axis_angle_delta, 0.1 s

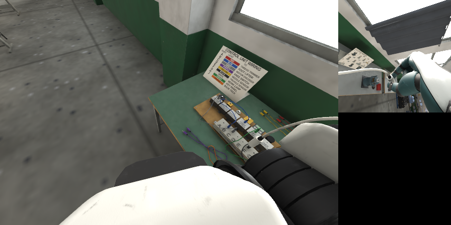R -281 -529 790, -60 -20 -78, -4 -96 27, 2, tips 15 35 125, 16 59 125, 7 44 64, -10 43 57, -22 41 52. Base. Head -12 57. Camera 56 -21 781, 53 -11 -84, -21 -98 0

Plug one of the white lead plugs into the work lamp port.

position: 1.0 0.3 0.1; gripper: 0.0; thumb: 0.1 0.8 -0.2; index: 0.1 -0.7 -0.2; middle: 0.0 0.0 0.0; ring: 0.0 0.0 0.0; little: 0.0 0.0 0.0
base: -0.7 -0.2 0.0
